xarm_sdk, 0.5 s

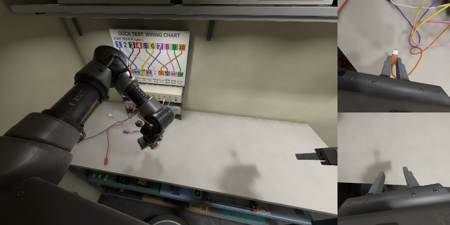R 473 -400 244, 41 14 -90, 34 -94 1, 50. L 439 228 89, 24 29 -93, 78 -63 0, 14. Base. Camera 129 23 656, 70 21 -69, 29 -96 0
right.set_servo_cartesian([473.1, -400.4, 244.0, 179.6, -25.6, 20.1])
right.set_gripper_position(387)
left.set_servo_cartesian([439.2, 227.9, 88.7, 180.0, -22.1, 51.2])
left.set_gripper_position(108)
base.move(0.0, 0.0, 0.0)

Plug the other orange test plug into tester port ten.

right.set_servo_cartesian([473.1, -399.6, 244.1, 179.6, -25.6, 20.1])
left.set_servo_cartesian([501.7, 136.2, 154.8, 180.1, -22.0, 24.6])
left.set_gripper_position(0)
base.move(0.1, 0.0, 0.0)
